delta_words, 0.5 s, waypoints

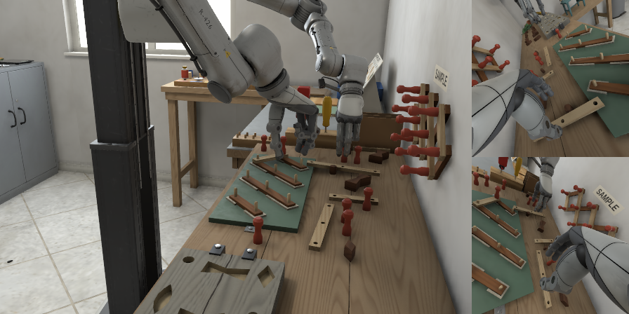R 114 273 839, 0 100 0, 83 0 55, 45, tips 14 20 134, 26 82 135, 7 81 135, -11 44 71. L 301 366 1149, 0 100 0, 19 0 98, 65, tips 12 -10 134, 26 -91 135, 7 -91 135, -11 -43 71. Camera 1275, 0 33 95, 100 0 0

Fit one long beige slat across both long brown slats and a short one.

R right 0t500499500i500500500m500499500r500500500 L right 18 down 17 away 4 cw 4 open 1t500500500i500500500m500500500r500500500
